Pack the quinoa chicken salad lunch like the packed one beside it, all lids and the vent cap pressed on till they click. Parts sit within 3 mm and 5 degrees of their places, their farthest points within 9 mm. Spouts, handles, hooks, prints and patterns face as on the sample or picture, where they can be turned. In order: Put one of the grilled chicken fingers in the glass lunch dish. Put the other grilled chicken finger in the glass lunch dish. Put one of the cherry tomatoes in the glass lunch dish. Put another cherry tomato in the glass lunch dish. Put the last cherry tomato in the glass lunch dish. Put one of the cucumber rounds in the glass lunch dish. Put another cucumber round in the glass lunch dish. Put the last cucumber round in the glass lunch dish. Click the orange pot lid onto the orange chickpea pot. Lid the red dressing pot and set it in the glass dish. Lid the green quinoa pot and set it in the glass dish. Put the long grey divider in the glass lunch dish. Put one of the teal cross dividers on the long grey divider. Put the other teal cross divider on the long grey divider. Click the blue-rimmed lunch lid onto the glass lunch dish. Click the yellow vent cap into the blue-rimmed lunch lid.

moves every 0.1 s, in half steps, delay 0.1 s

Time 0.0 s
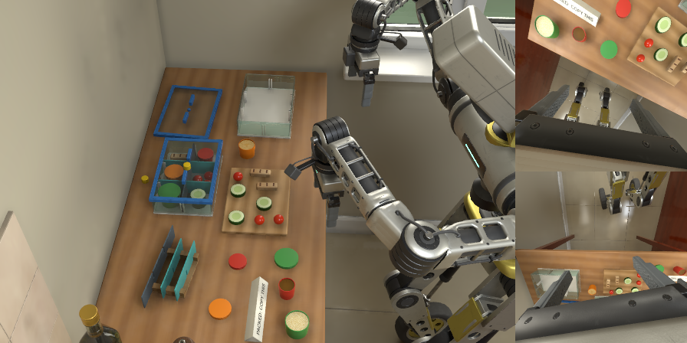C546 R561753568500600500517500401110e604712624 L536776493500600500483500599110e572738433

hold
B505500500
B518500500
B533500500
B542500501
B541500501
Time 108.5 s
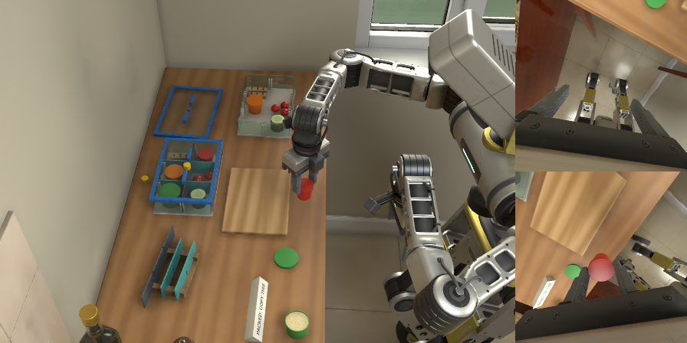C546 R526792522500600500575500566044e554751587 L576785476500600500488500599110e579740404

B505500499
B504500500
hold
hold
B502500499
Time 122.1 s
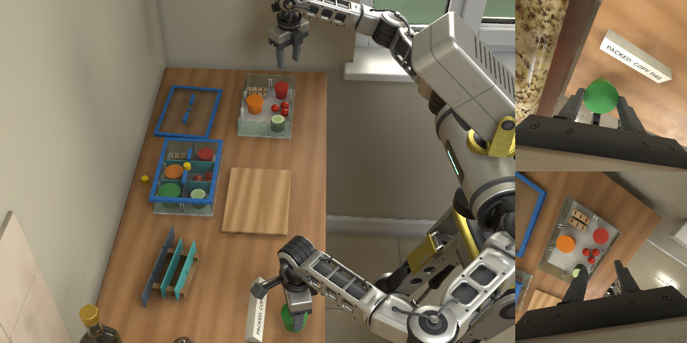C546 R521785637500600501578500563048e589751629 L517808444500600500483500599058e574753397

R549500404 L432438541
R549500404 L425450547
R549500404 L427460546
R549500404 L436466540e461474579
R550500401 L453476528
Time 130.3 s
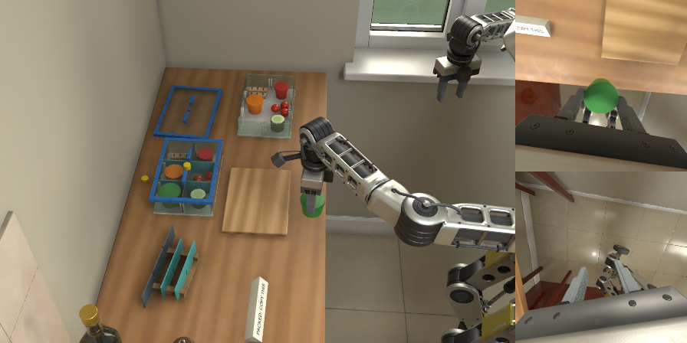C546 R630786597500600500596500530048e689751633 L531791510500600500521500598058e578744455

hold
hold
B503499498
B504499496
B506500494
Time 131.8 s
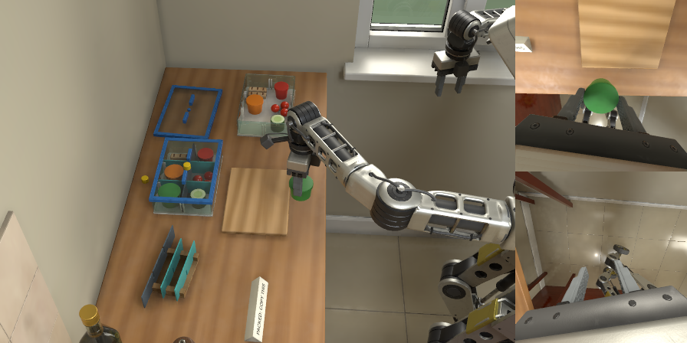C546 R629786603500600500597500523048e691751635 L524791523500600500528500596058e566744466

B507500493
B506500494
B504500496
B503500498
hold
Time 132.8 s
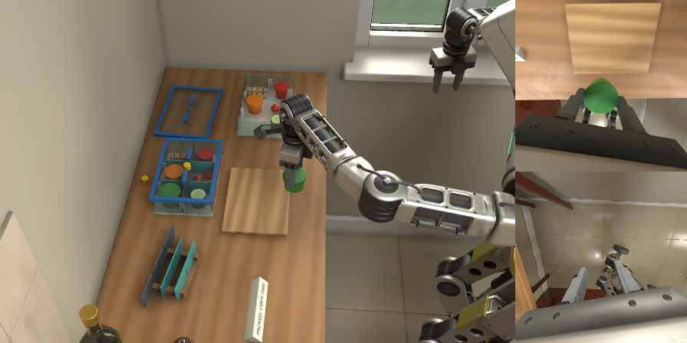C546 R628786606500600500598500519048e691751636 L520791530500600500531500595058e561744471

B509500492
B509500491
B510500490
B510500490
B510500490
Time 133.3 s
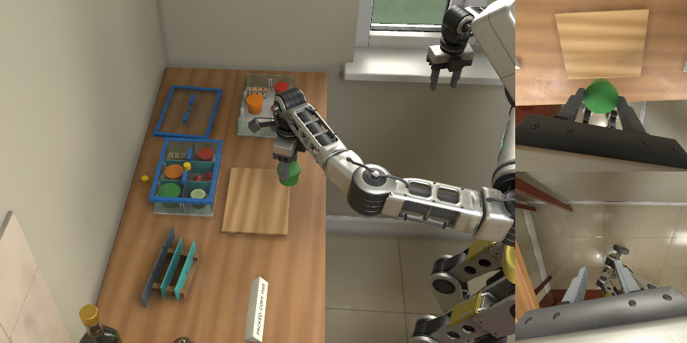C546 R627786609500600500599500516048e691751636 L517791536500600500534500594058e556744476

B510500490
B510500490
B509500491
B508500492
B507499494
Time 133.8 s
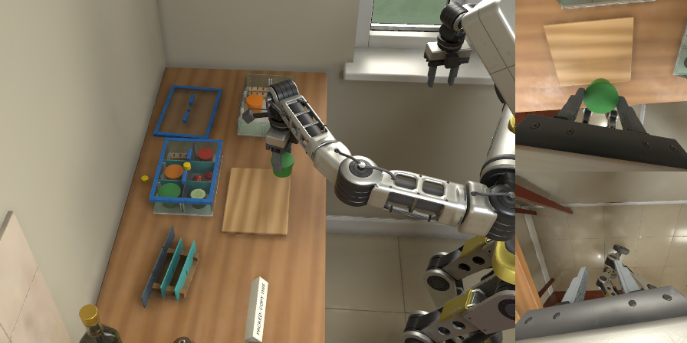C546 R626786613500600500599500512048e690751638 L513791544500600500538500593058e550744482

B505499495
B504500496
hold
hold
B501500499
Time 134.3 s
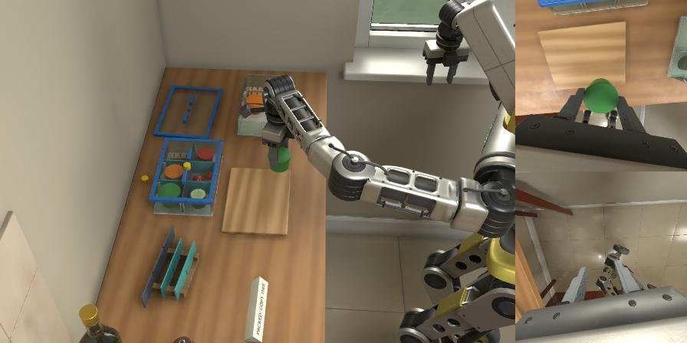C546 R625786615500600500599500511048e690751638 L512791548500600500539500592058e547744485

B503500497
B505500495
B506500494
B508500493
B509500492
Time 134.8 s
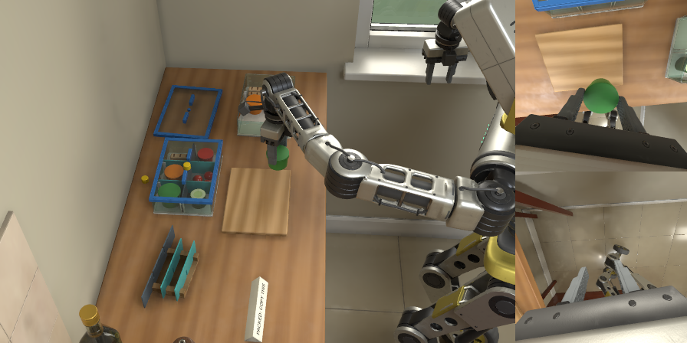C546 R625786616500600500600500509048e690751639 L510791550500600500540500591058e545744487

B510500491
B510500490
B510500490
B510500490
B510500490
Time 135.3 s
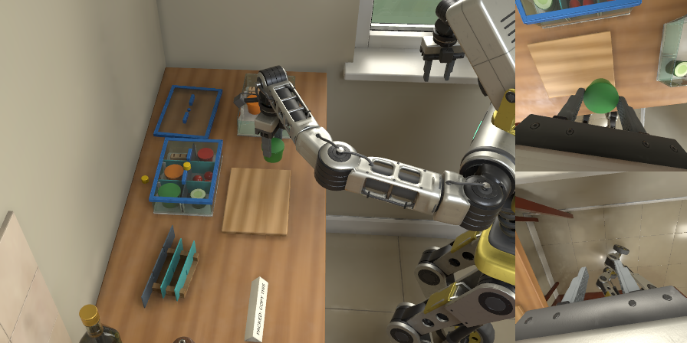C546 R624786619500600500600500506048e690751640 L507791558500600500543500590058e540744493

B510500490
B509500491
B508500492
B506499494
B505499495
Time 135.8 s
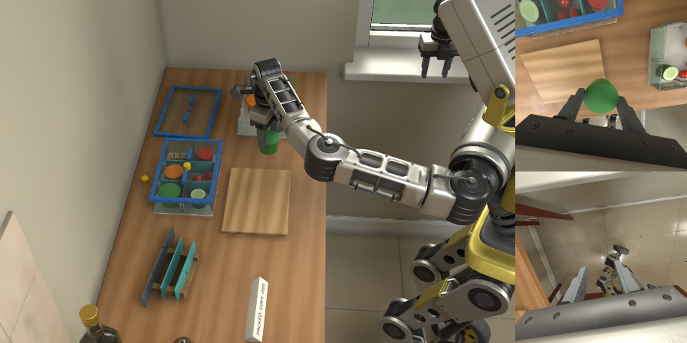C546 R623786622500600500600500503048e690751641 L505791564500600500546500589058e535744500

B503500497
B502501498
hold
B502500498
B503499497
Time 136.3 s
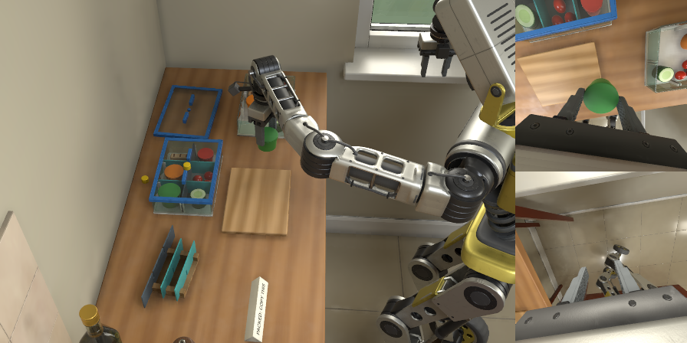C546 R623786623500600500600500502048e690751641 L504791567500600500548500588058e533744502

B505500495
B506500494
B508500493
B509500492
B510500491
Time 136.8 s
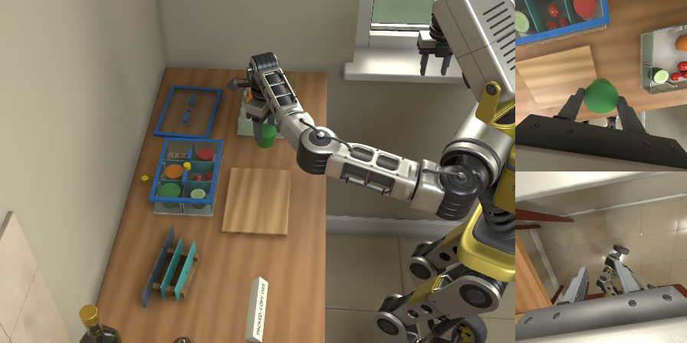C546 R623785625500600500600500500048e690751642 L502791571500600500549500587058e531744505

B510500490
B510500490
B510500489
B510500490
B510500491
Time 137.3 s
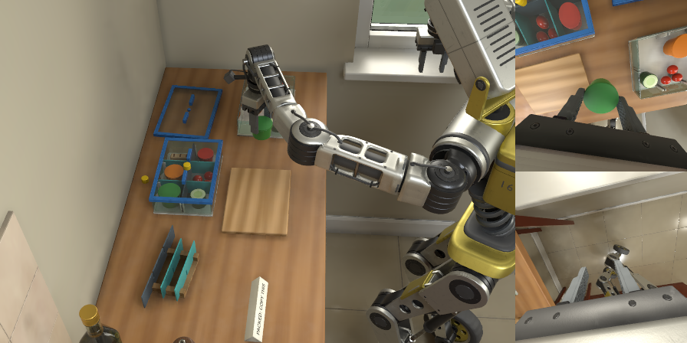C546 R622786628500600500600500496048e690751643 L500791579500600500552500585058e526744512

B509500492
B507500492
B506500493
B505500495
B504500497
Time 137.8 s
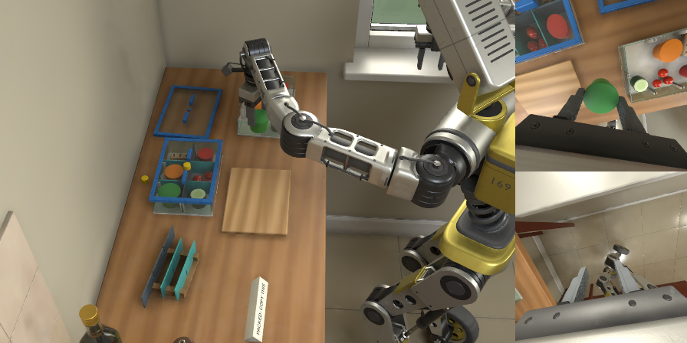C546 R622786632500600500600500493048e690751644 L498791586500600500555500584058e522744518

hold
B501500499
B501500498
B503500497
B505500495
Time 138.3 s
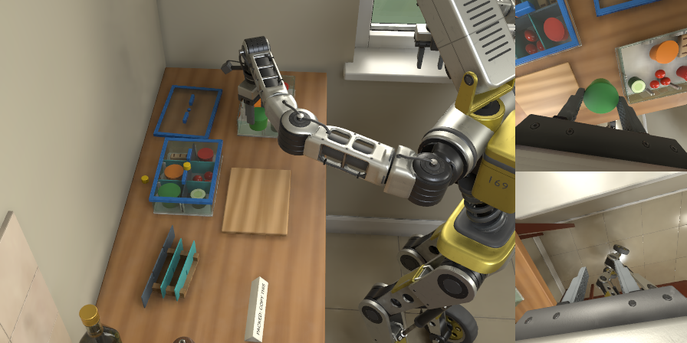C546 R622786633500600500600500492048e690751644 L498791588500600500556500583058e521744520

B507500494
B508500492
B509499491
B509499491
B510500491
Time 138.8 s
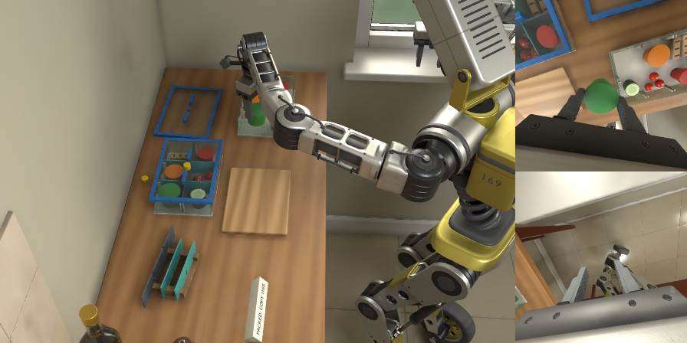C546 R622786635500600500599500490048e690751645 L496791594500600500558500582058e518744525

B510500490
B511500489
B510500490
B509500491
B508500492
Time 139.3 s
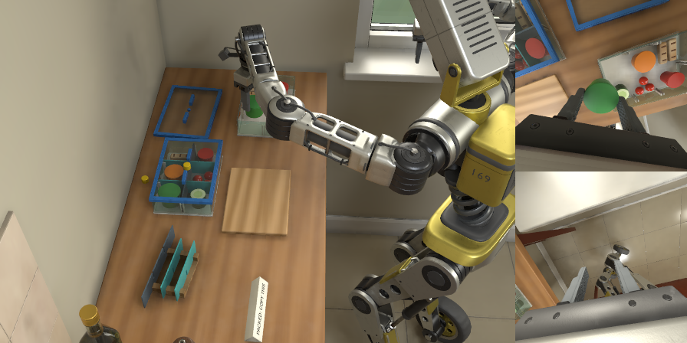C546 R622786639500600500599500486048e690751646 L495791602500600500561500580058e514744533

B508500493
B507500494
B505500495
hold
B501500498
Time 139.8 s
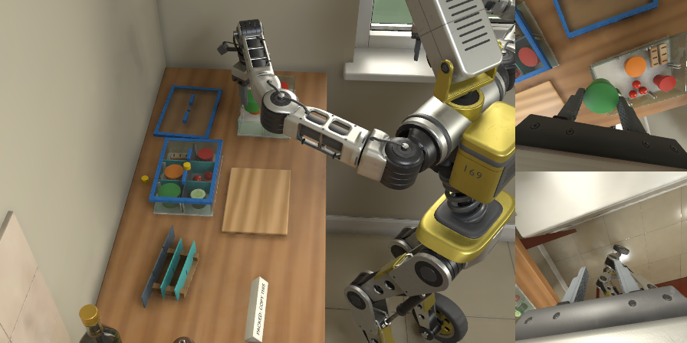C546 R621786641500600500599500484048e690751647 L494791608500600500562500578058e511744538

B502500498
B504500496
B507500494
B508500493
B507500494
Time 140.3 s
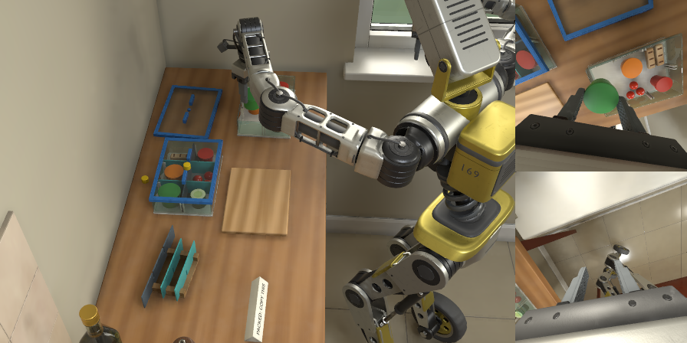C546 R622786643500600500598500482048e691751647 L493791610500600500564500577058e510744540

B503500496
hold
hold
hold
hold
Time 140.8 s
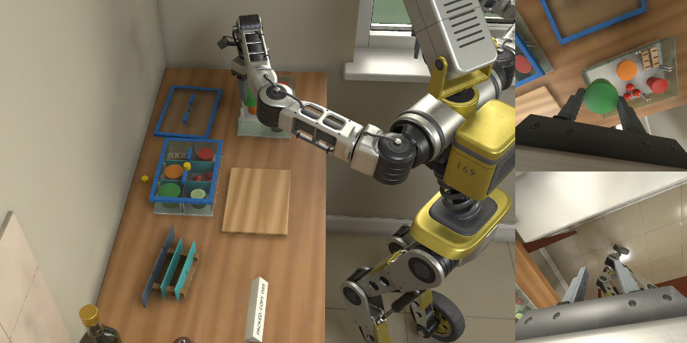C546 R622786644500600500598500481048e691751648 L493791613500600500565500576058e509744543

L500504498500502500500
L498508492500506500500
L495518487500512500500
L491526481500518500500
L491530480500520500500
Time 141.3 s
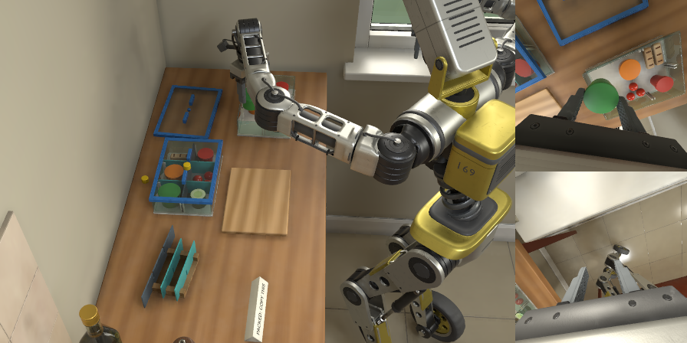C546 R622786644500600500598500481048e691751648 L492794611500600500569500572058e508745541

L491526481500518500500
L495520487498514500500
L498512490498510500500
hold
L500502498
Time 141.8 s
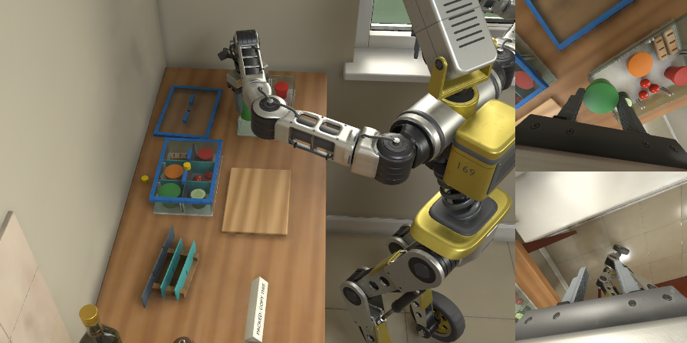C546 R622786644500600500598500481048e691751648 L491800608500600500578500562058e505748537

hold
hold
L500488500
L500480502
L506486517502500500500
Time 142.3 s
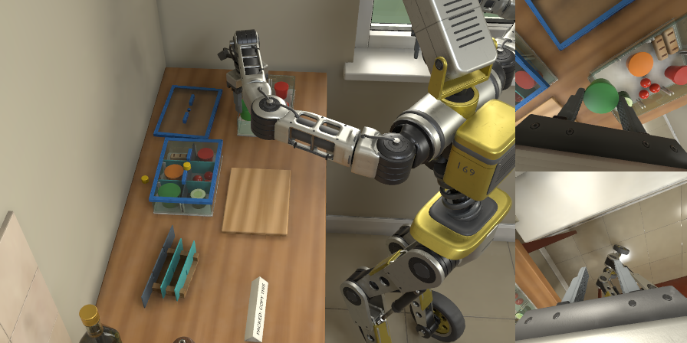C546 R622786644500600500598500481048e691751648 L491798607500600500578500562058e505748537

L509500531502498500500
L512510532
L508512523
L503508512
L501504504
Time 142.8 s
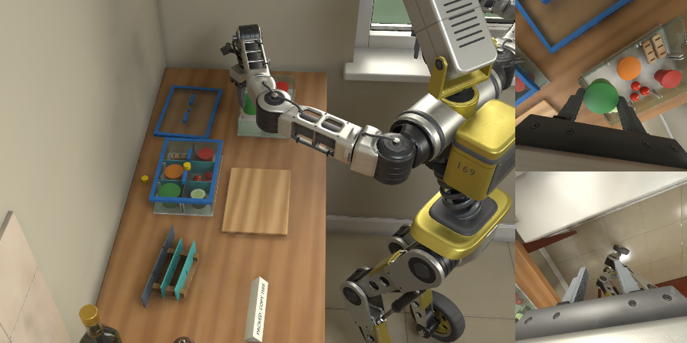C546 R622786644500600500598500481048e691751648 L493799614500600500578500563058e508748543

hold
hold
L500512500
L500528500
L500550500
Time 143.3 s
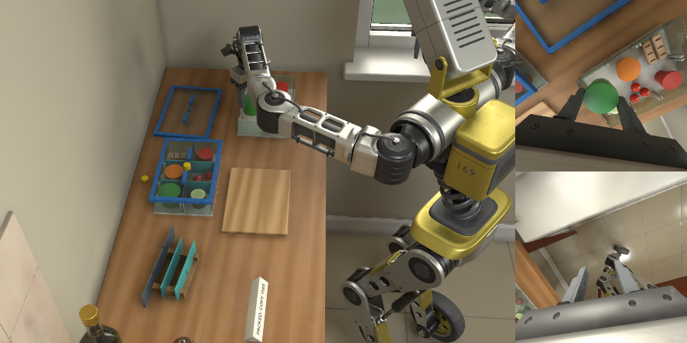C546 R622786644500600500598500481048e691751648 L493800614500600501578500563058e508749543

L500560500
L500556498e500522498
L500540500e500514502
L500522500e500506500
L502512500
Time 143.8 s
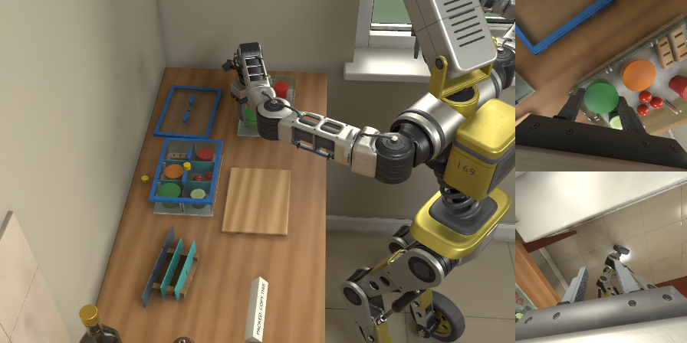C546 R622785644500600500598500481048e691750647 L493813614500600500578500563058e508755543

L500502500
L500502500500500500510
L500500500500500500504
hold
hold
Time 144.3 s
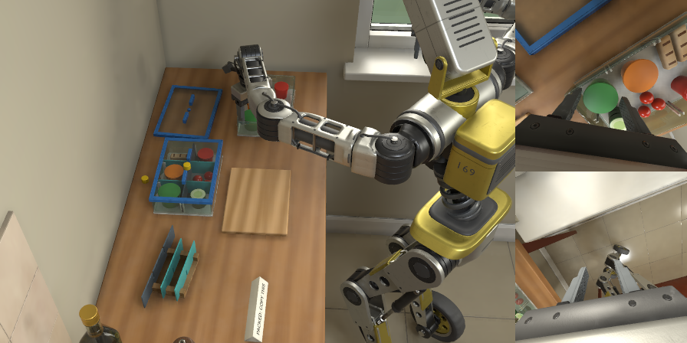C546 R622786644500600500598500481048e691750648 L493815614500600500578500563062e508756543

hold
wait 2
L500488500
L500472500
L500448500
L497434495
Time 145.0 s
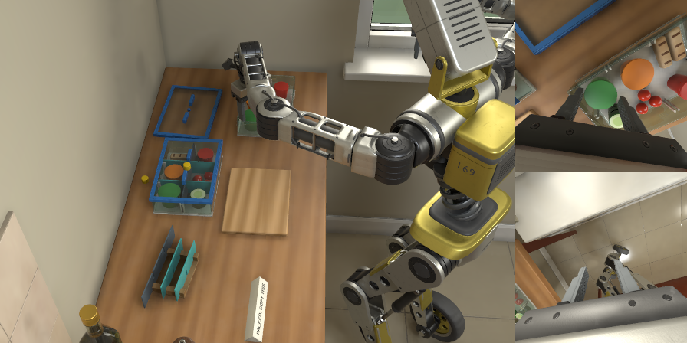C546 R622786644500600500598500481048e691750648 L493811614500600501578500563062e508754543

L490444478500504500500
L483464457498508500500
L473480432498512500500
L465488414500516500460e465494416
L460492403500518500460e469492405
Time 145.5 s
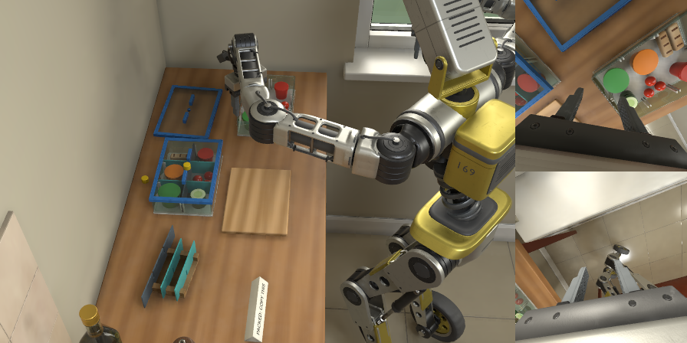C546 R622786644500600500598500481048e691750648 L490800605500600500581500559062e504749535

L461494398500518498478
L461492398500518498500
L460492401500518500500
L460492401500518500500
L460492401498518500500
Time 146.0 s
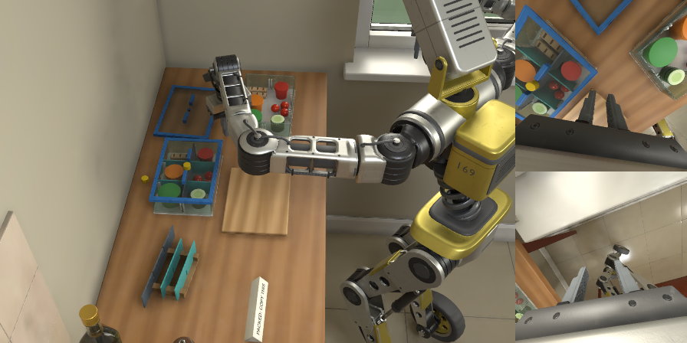C546 R622786644500600500598500481048e691751648 L478798576500600501590500543020e498749509

L459492399498518500500e507496418
L460492401500518500500e510492423
L462492402500520498500
L462492404498520499500
L461494405498518500500
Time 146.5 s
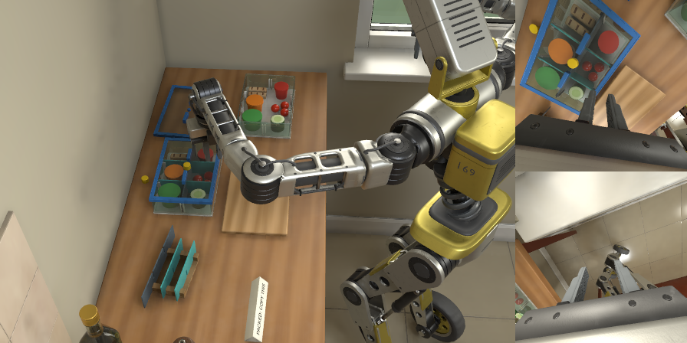C546 R622786644500600500598500481048e691751648 L468796550500600500596500527020e500748487

L461498405500516500500
L462502402500516500500
L460506401500516500500
L460510401498518500500
L460514401498518500500
